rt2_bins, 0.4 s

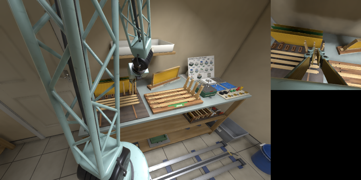R -203 -526 221, 1 -64 -77, -100 0 -1, 9. Base. Head -106 37. Camera -43 127 629, -22 -77 -60, -96 27 0

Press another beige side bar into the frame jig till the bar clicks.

0 52 138 126 128 128 128 255 128 128 128 128 128
